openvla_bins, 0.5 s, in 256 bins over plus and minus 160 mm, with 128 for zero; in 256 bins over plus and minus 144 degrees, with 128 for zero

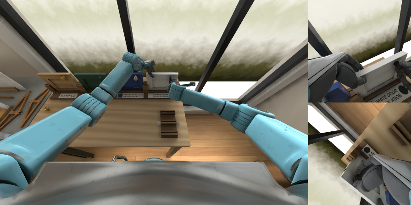R 117 -151 665, 0 -83 56, -2 56 83, 16, tips 11 31 124, 24 59 125, 5 64 125. L -8 -184 679, 42 51 75, 1 83 -56, 13, tips 15 -33 124, 24 -60 125, 6 -61 125. Base. Head 0 56. Camera 631, 0 -56 -83

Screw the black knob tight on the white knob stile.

128 128 127 128 126 130 0 130 128 128 128 128 128 128 128 128 128 128 128 128 128 128 0 128 128 128 128 128 128 128 128 128 128 128 128 128 128
